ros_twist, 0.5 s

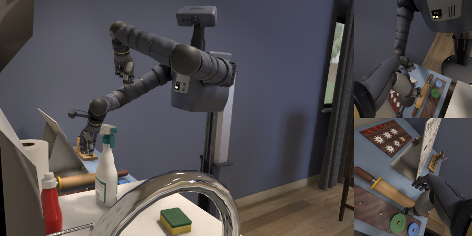R 535 -59 153, -2 15 -99, 15 -98 -15, 70, tips 15 4 125, 21 89 126, 5 90 125, -12 90 122, -27 92 108. L 402 47 455, 0 0 -100, 48 88 0, 57, tips 15 -11 124, 24 -83 126, 6 -83 125, -9 -40 66, -21 -39 59. Base. Camera 788 1162 535, -48 -86 -17, -88 48 7

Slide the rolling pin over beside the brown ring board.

right_twist: {linear: {x: 0.000, y: -0.001, z: 0.001}, angular: {x: 0.00, y: 0.00, z: 0.00}}
right_gripper: {position: 0.070}
right_thumb: {thumb_x: 0.000, thumb_y: 0.000, thumb_z: 0.000}
right_index: {index_x: 0.000, index_y: 0.000, index_z: 0.000}
right_middle: {middle_x: 0.000, middle_y: 0.000, middle_z: 0.000}
right_ring: {ring_x: 0.000, ring_y: 0.000, ring_z: 0.000}
right_little: {little_x: 0.000, little_y: 0.000, little_z: 0.000}
left_twist: {linear: {x: 0.000, y: 0.000, z: 0.000}, angular: {x: 0.00, y: 0.00, z: 0.00}}
left_gripper: {position: 0.057}
left_thumb: {thumb_x: 0.000, thumb_y: 0.000, thumb_z: 0.000}
left_index: {index_x: 0.000, index_y: 0.000, index_z: 0.000}
left_middle: {middle_x: 0.000, middle_y: 0.000, middle_z: 0.000}
left_ring: {ring_x: 0.000, ring_y: 0.000, ring_z: 0.000}
left_little: {little_x: 0.000, little_y: 0.000, little_z: 0.000}
cmd_vel: {linear: {x: 0.000, y: 0.000}, angular: {z: 0.000}}
